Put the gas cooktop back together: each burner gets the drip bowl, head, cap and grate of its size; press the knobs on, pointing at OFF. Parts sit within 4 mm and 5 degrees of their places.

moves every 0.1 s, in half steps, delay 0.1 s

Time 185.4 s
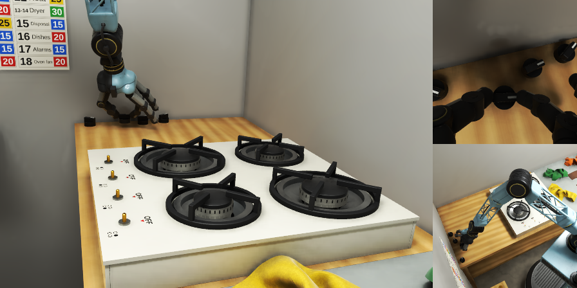C517 R429574574502587550600495505030t500472675i530595676m500526677r470596675e425418473

R507506431499472502500
R510512430499472502500
R510516436499478502500e566510450
R506520443500486500500e557514460
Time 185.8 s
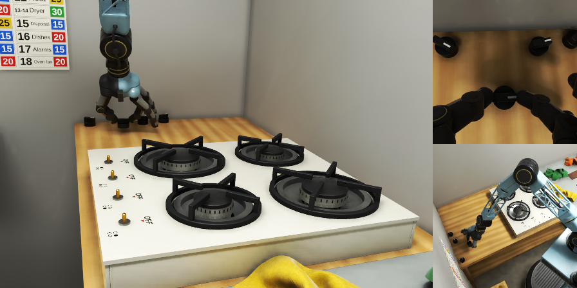C517 R430576560493587550597495523030t500472675i530595676m500526677r470594676e442419462

R502520465e540516476
R502514486t500511497m500483495e521512492
Rt500504499m500493498e506508502
Rt500499500m500499500
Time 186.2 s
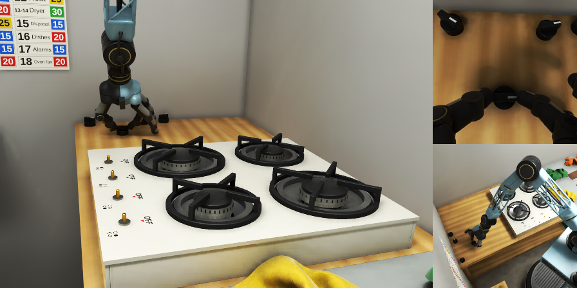C517 R431579556492587549597495526031t500472676i530595676m500526678r470594676e447422459

R500500500m500501500
Rt500499500
Rm500501500
Rt500497500i500504498m500502500r500504498
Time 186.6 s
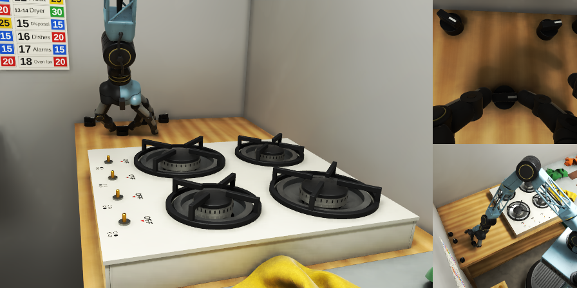C517 R431579556492587549597495526035t500470676i530595676m500528678r470594676e447422459

Rt500494500i500511494m500505500r500511495
Rt500495500i500517491r500519490
Rt500497500i500516490r500516490
Ri500516489r500515490
